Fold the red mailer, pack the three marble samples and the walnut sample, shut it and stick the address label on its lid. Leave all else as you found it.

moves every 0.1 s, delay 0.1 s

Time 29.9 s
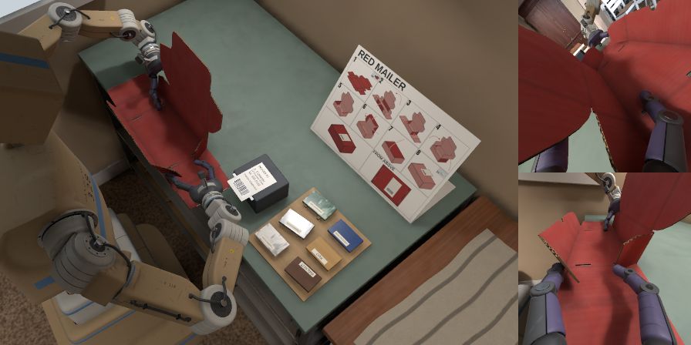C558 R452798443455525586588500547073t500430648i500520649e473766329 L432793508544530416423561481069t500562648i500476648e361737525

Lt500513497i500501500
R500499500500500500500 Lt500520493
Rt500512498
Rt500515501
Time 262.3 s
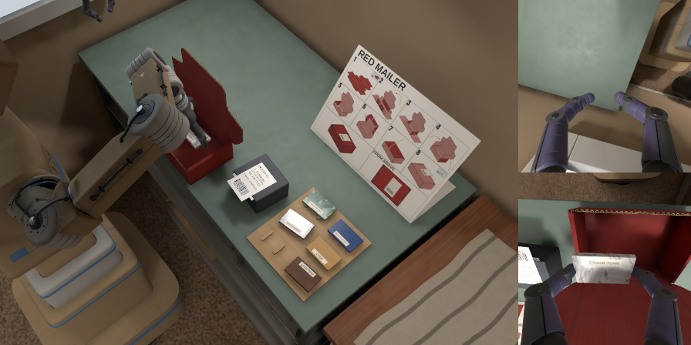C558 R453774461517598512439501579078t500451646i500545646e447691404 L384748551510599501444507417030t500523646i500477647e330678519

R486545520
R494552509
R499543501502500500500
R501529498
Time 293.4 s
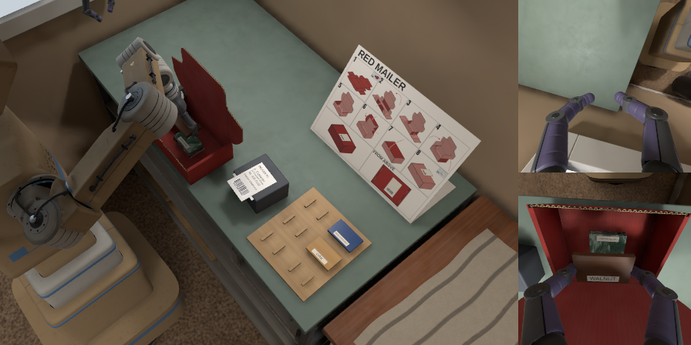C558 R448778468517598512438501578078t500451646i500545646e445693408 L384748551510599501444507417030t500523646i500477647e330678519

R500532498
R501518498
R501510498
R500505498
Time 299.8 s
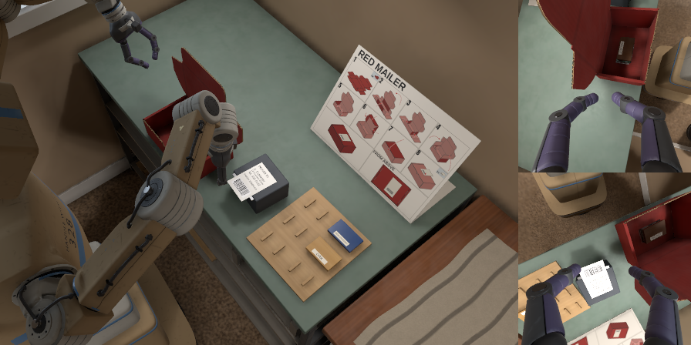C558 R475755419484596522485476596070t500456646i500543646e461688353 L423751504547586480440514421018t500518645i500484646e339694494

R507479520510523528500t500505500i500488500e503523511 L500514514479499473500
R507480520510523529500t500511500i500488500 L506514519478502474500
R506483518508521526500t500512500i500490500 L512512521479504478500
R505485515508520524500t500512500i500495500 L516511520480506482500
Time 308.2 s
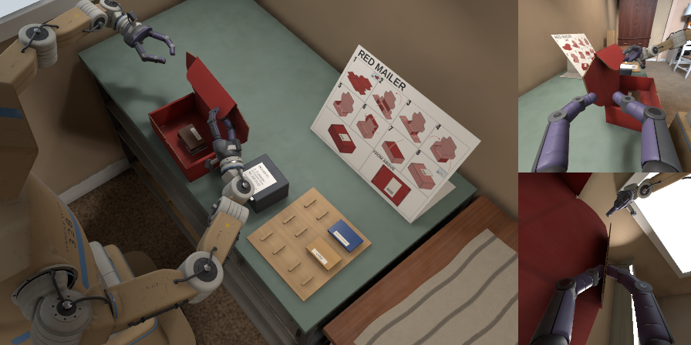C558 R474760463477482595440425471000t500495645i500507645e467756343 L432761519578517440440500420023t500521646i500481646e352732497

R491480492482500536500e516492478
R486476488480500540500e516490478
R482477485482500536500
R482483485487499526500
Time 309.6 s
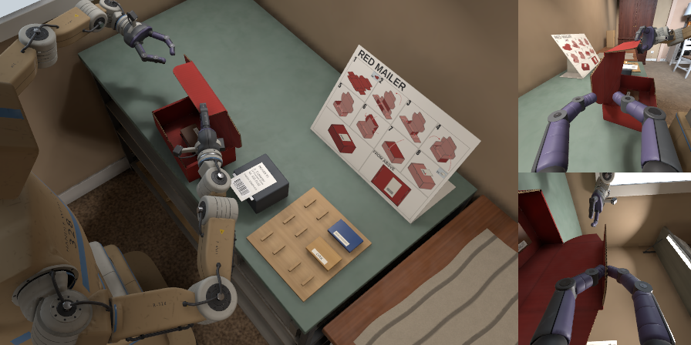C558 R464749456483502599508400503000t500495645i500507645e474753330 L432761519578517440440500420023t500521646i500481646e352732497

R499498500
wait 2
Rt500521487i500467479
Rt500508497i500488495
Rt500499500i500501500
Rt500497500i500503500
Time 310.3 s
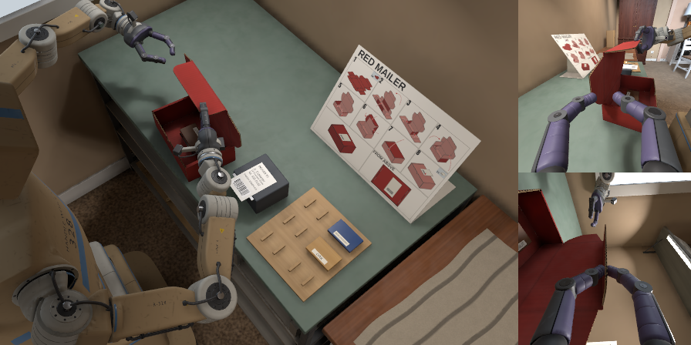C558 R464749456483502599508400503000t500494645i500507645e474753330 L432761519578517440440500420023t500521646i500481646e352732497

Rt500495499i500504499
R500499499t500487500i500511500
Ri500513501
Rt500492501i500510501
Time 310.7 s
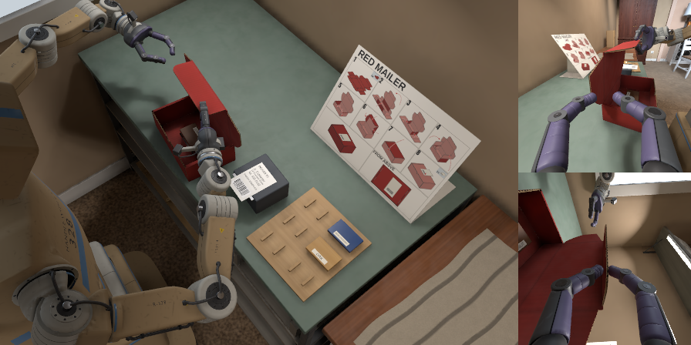C558 R464749456483502599508400503009t500488645i500513645e474753330 L432761519578517440440500420023t500521646i500481646e352732497

Ri500503501
Ri500499500
Ri500498500
hold
hold
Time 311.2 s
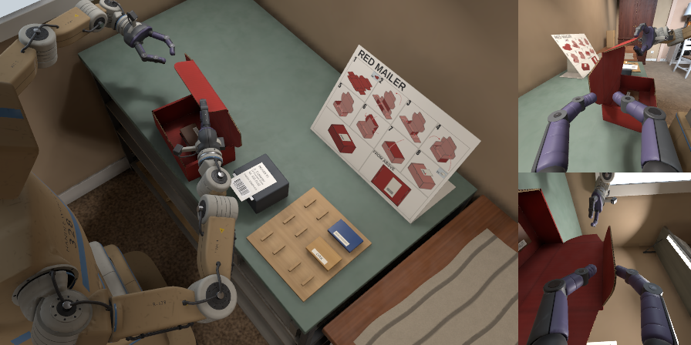C558 R464749456483502599508400503025t500480646i500521647e474753330 L432761519578517440440500420023t500521646i500481646e352732497

hold
hold
Ri500498500
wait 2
R506498473498500503500
R513498452496499509500
R520500461492499519500
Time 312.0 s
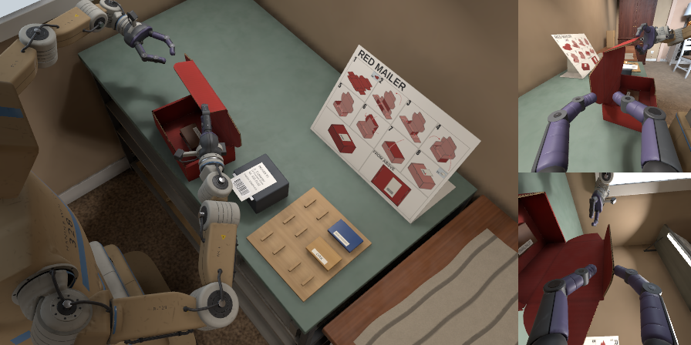C558 R466749449483504599512401506024t500480646i500520647e475753326 L432762519578517440439500420023t500521646i500481646e352732497

R526503482489499528500e507489491
R529505494487499532500i500501500e506486504
R531505496487499533500e504487509
R531505493487499533500
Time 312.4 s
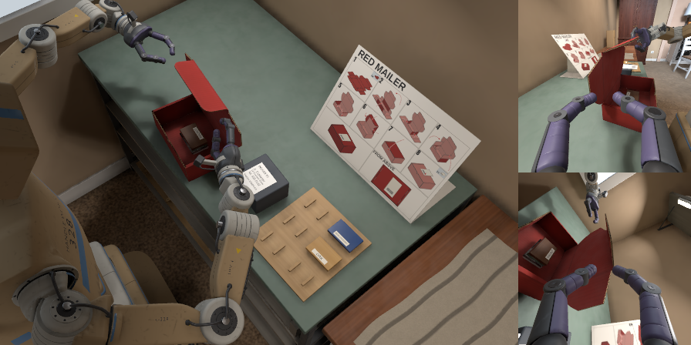C558 R478751442479512597551416521024t500480646i500520647e479750318 L432761519579517441440500420023t500521646i500481646e352732497

R530506490487499533500
R529506490487500534500
R525506492487499533500
R519507495487499533500
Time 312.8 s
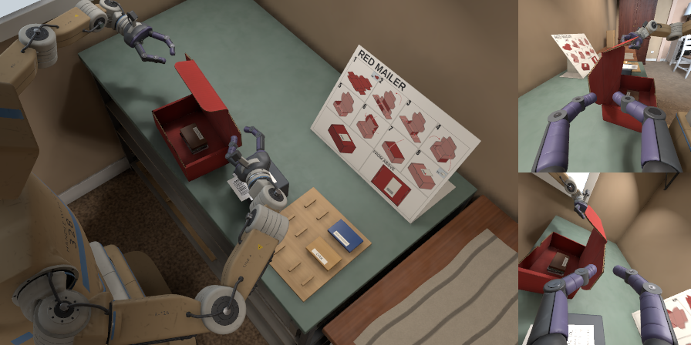C558 R491754438470517594584457534024t500480646i500520647e480744323 L432761519578517440440500420023t500521646i500481646e352732497

R513510499488499532500
R504513502491500522500
R497513503495500510500
R495509501
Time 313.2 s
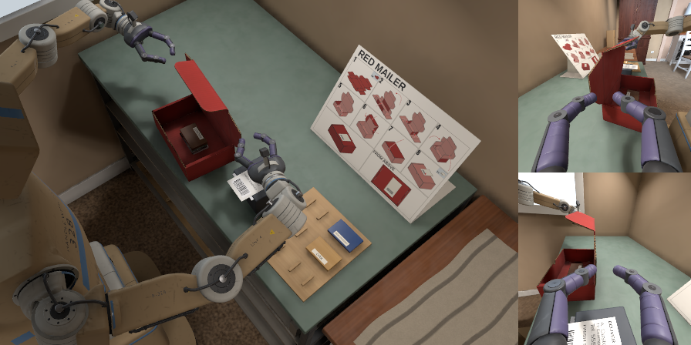C558 R495760439462517591592498539024t500480646i500520647e478736335 L432761519578517440440500420023t500521646i500481646e352732497

hold
hold
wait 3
R497498497
hold
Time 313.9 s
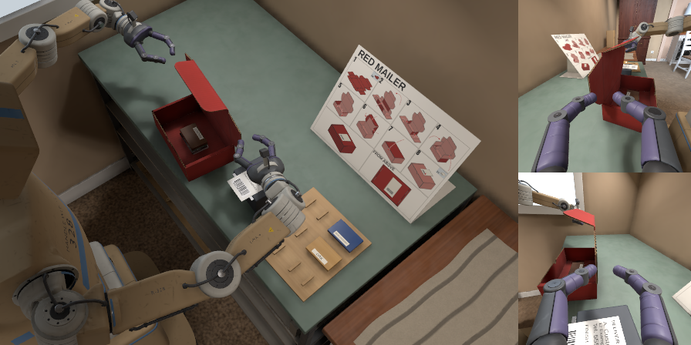C558 R494761439462518591592500539024t500480646i500520647e477736338 L432761519578517440440500420023t500521646i500481646e352732497

hold
hold
R496498498 L497498497 B501500499
R493498498 L492498496500499500500 B503500497
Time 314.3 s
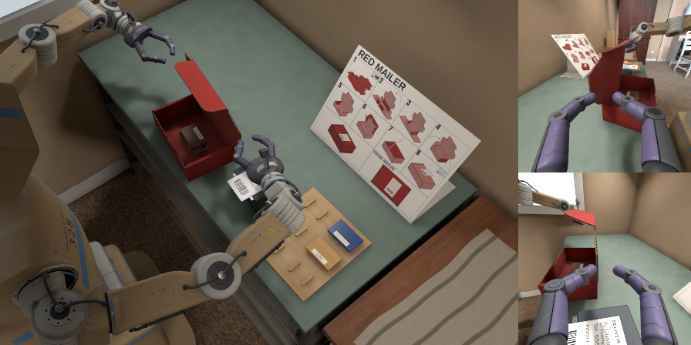C558 R494761439462518591592499539024t500480646i500520647e478737337 L432761519578517440439500420023t500521646i500481646e352732498

R490499498500499501500 L487498494 B506501494
R487499498500498501500 L483498493500498500500 B510503491
R486498498500498500500 L481498494 B512503490
R485499498500498500500 L479498494500498500500 B512503489
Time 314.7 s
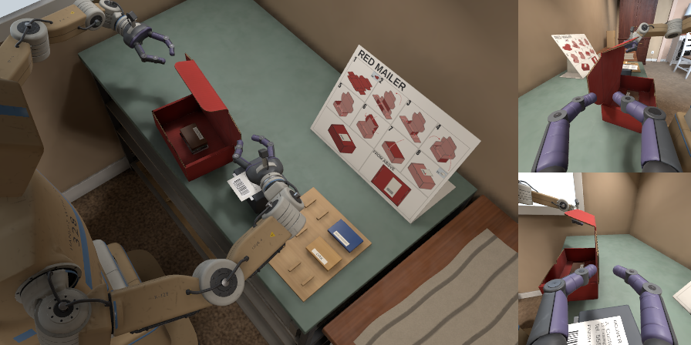C558 R494761439462518591592500539024t500480646i500520647e479739335 L432761518579517441440500420023t500521646i500481646e346731501

R486499497501498500500 L481497493 B511503490
R487498497501498500500 L482497493500499500500 B510502491
R490498498 L488498495500499500500 B508502494
R494498498500499500500 L494499496 B504501497
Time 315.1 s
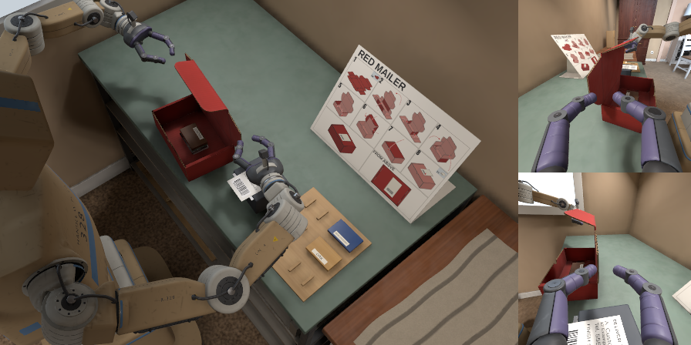C558 R494761439462517591592500538024t500480646i500520647e481743333 L432761518579517440440500420023t500521646i500481646e341730506

L497498498
hold
hold
hold
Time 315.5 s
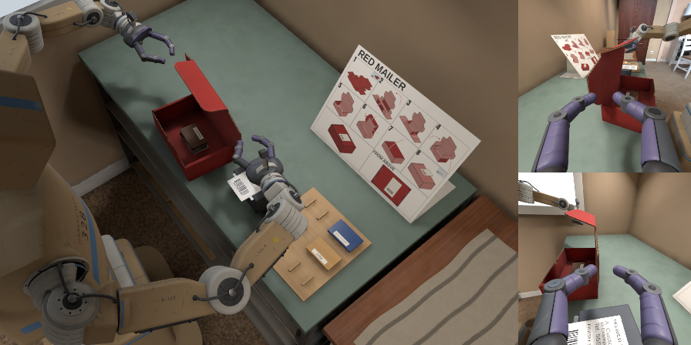C558 R494761439462517591592500539024t500480646i500520647e482743333 L432761518578517440439500420023t500521646i500481646e341730507

R499499498
R499498495 L499498495 B501502500
R499498492 L499498492 B503505500
R498499490 L498499490 B505507500
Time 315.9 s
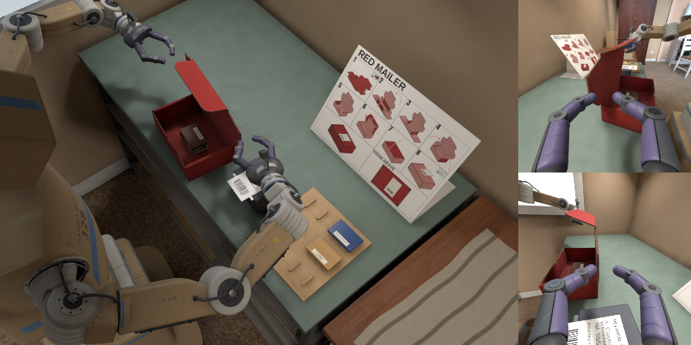C558 R494761438462517591592500539024t500480646i500520647e482743332 L432761518578517440439500421023t500521646i500481646e340730507

R498499488 L498499488 B506509500
R498498486 L499498487 B507510500
R498498486 L499497486 B507510500
R498498489 L499498488 B506508500
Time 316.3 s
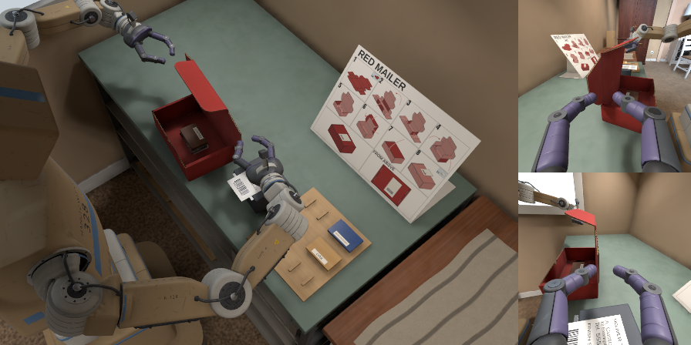C558 R494761439462518591592500539024t500480646i500520647e483746332 L432761518578517440439500420023t500521646i500481646e336730512

R498499491 L499498491 B504506500
R499499494 L499498494 B503504500
R499498496
hold
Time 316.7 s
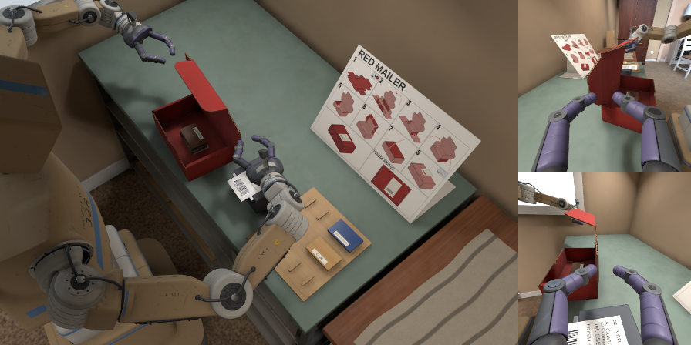C558 R494761439462517591592500539024t500480646i500520647e483747332 L432761518578517440439500420023t500521646i500481646e334730514

hold
hold
hold
R493500495500507500500 L509499503500504500500
R487499491500514500500 L519500507500507500500
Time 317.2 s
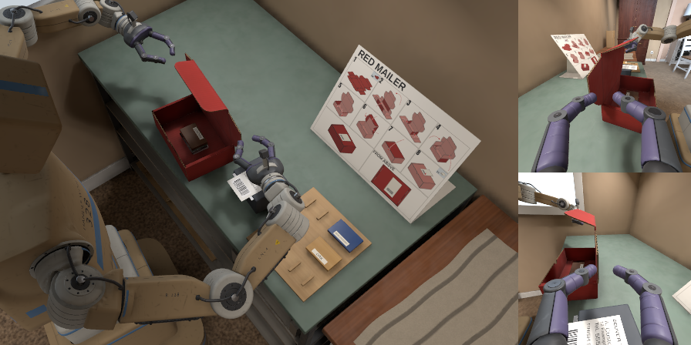C558 R494761439462517591592500539024t500480646i500520647e483747332 L432761518578517440439500420023t500521646i500481646e334731515

R489498494501512500500 L524498507500508500500
R491497503501506500500 L522497506501508500500
R491498510 L519497497501505500500
R491499512 L515498486501502500500
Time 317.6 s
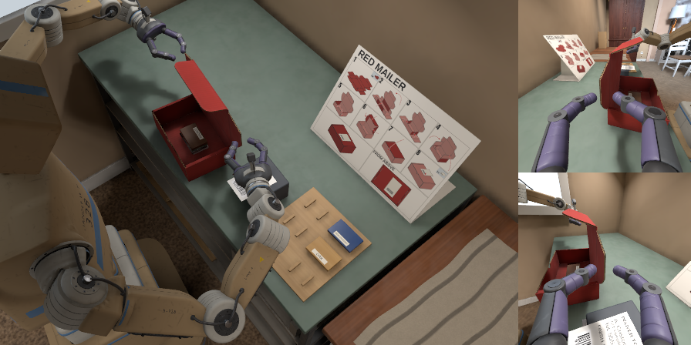C558 R490761438476518596597500524024t500480646i500520647e479759324 L441762522571517431431500428023t500521646i500481646e355730515

R491498512 L512498479
R493498510 L511497479
R495498506500501500500 L506498487
R498499501 L501498494
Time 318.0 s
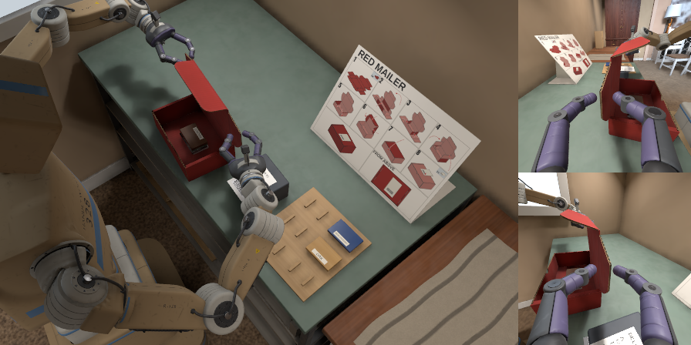C558 R487761444476517596597500524024t500480646i500520647e478759328 L447761515570517430429500429023t500521646i500481646e357730515

hold
hold
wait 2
R500498499 L500498498
R501498500 L501498497
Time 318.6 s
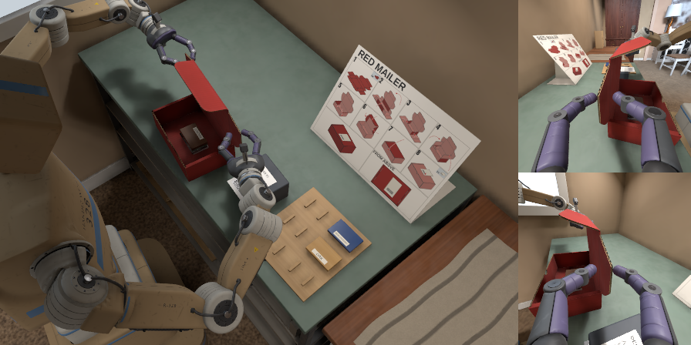C558 R486761444477518596597500523024t500480646i500520647e477760328 L447761514570517430429500429023t500521646i500481646e356730515

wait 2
R499499498
hold
Rt500504500i500495500 Lt500495500i500504500
hold
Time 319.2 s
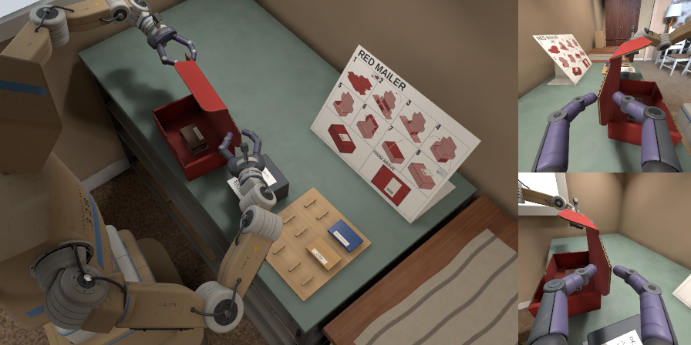C558 R487761444477518596597500523024t500480646i500520647e478760329 L448761513570517430429500429023t500521646i500481646e356730515

Rt500504500i500495500 Lt500495500i500505500
Rt500504500i500495500 Lt500495500i500505500
Rt500504500i500495500 Lt500495500i500505500
Rt500504500i500495500 Lt500495500i500505500
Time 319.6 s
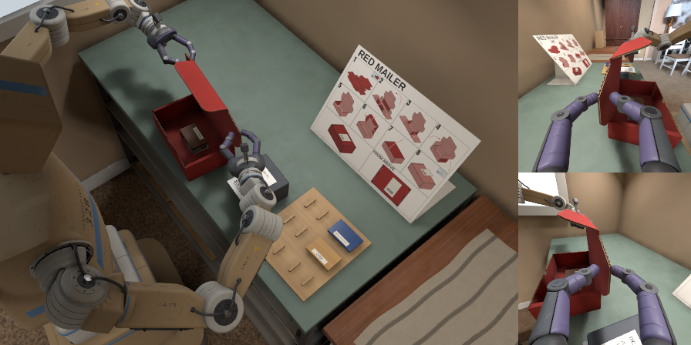C558 R487761444477518596597500523014t500485646i500515647e478760329 L448761514570517430429500429013t500515646i500485646e356730515

Rt500504500i500494500 Lt500495500i500505500
Rt500504500i500494500 Lt500495500i500505500
Rt500504500i500494499 Lt500495500i500505500
Rt500504500i500499499 Lt500495498i500508497
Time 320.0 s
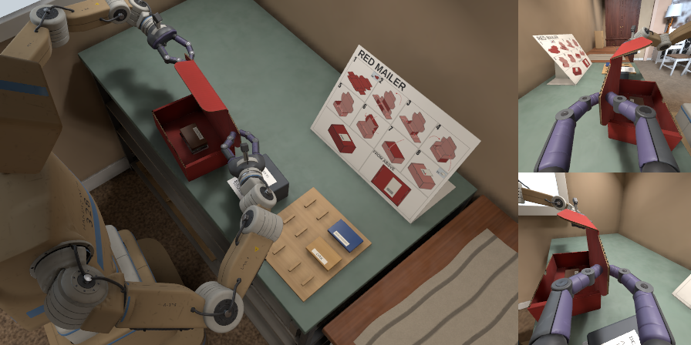C558 R487761444477518596597500523004t500490646i500510647e478760329 L448761514570517430429500429002t500509646i500490647e356730515

Rt500501500i500498499 Lt500484491i500525486
Rt500511494i500481490 Lt500474482i500538472
Rt500521487i500464477 Lt500471480i500541467
Rt500529480i500456466 Li500542468
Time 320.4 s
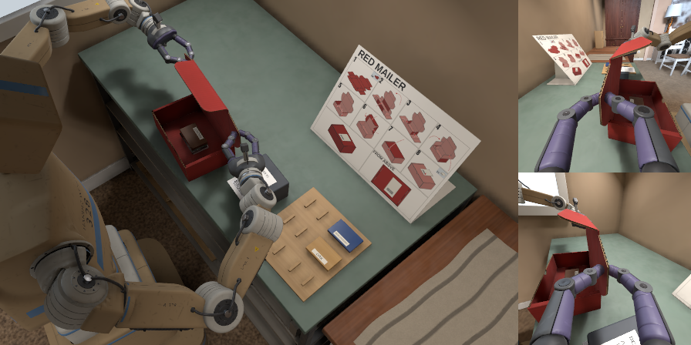C558 R487761444477518596597500523000t500492646i500508647e478760329 L448761513570517430429500429000t500506645i500492646e356730515

Rt500528481i500458467
hold
Rt500527482
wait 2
R494499494503496489500 L492499495508503492500
R486501490507492477500 L484501491517507483500
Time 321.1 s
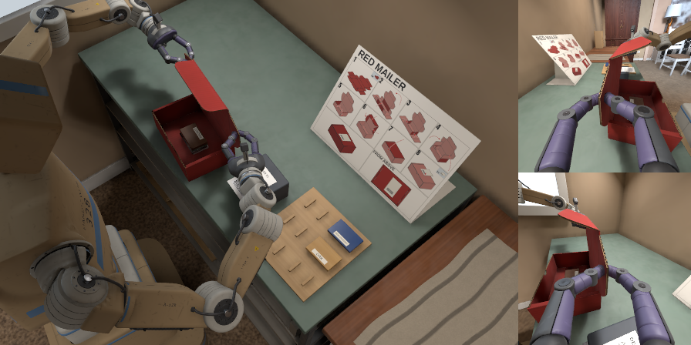C558 R487762445477518596597500523000t500494644i500506646e478760329 L448761513569517430429500430000t500505645i500493646e356730515

R476507484510489465500 L474507485526510474500
R469515480513487456500 L467515481532512467500
R468523480512486454500 L467523481533513466500
R473528483510487456500 L472528484532513469500
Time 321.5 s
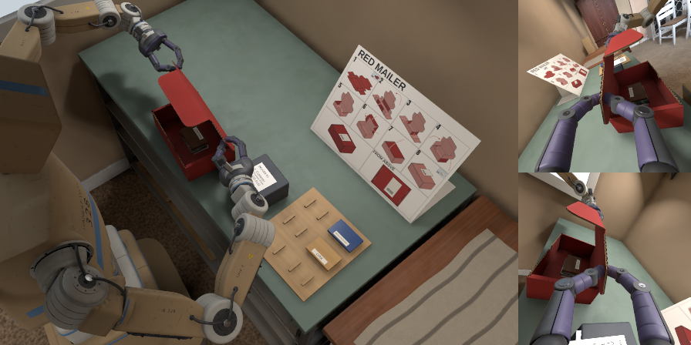C558 R477765439471517594580451533000t500494644i500506646e477761322 L438765508566518427430549448000t500505645i500493646e345730516

R481529487508489461500 L479529488530512473500
R487527490506492469500e500499491 L486526492525509479500
R492519494504495480500 L492519495516505487500
R498509497
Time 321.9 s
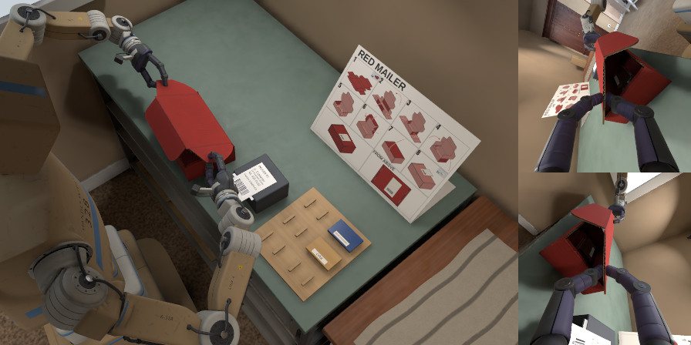C558 R467776434467522592533412533000t500494644i500506646e476762315 L428776502562523425454588489000t500505645i500493646e341730515

R504495499496503512500 L503494503492497508500
R510482502493507528500 L508481506479492520500
R514477505492513536500 L512476507472486525500
R514476507492520541500 L514475507469480527500
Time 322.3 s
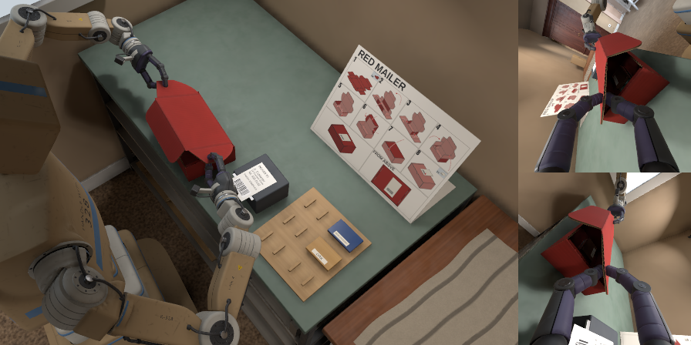C558 R468774434467521592545417535000t500493645i500506646e476762316 L429775503563521425447582479000t500505645i500493646e341730515

R508481508494529541500 L511481502468472526500e468500495
R502485508496536539500 L508485497468464524500e458494493
R494488510501538534500i500459469 L505488489470461517500
R488490513504539529500e451544530 L505491482473461512500
